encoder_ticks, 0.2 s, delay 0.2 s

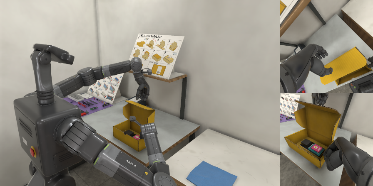R joints 39 54 -44 122 54 -49 51, 447 -119 90, 3 53 -85, 96 22 17, 0, tips 21 44 81, 17 47 124, 6 44 74, -10 40 67, -22 39 60. L joints 106 5 -85 51 86 -93 45, 578 17 255, -37 0 -93, -93 1 37, 48, tips 15 -15 124, 21 -79 125, 4 -79 125, -12 -79 121, -27 -81 109. Torso joints 294. Base. Camera -276 -806 720, 67 66 -34, 70 -72 0
2491,2666,1545,3436,2666,1485,2627,0,21,44,81,17,47,124,6,44,74,-10,40,67,-22,39,60,3249,2110,1086,2628,3022,993,2558,48,15,-15,124,21,-79,125,4,-79,125,-12,-79,121,-27,-81,109,294,0,0,2048

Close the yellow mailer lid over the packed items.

2483,2659,1535,3425,2655,1483,2624,0,22,43,81,13,64,127,6,44,74,-10,40,67,-22,39,60,3224,2151,1084,2735,3010,998,2628,43,15,-18,124,21,-77,125,4,-77,125,-12,-77,121,-27,-79,109,294,0,0,2048
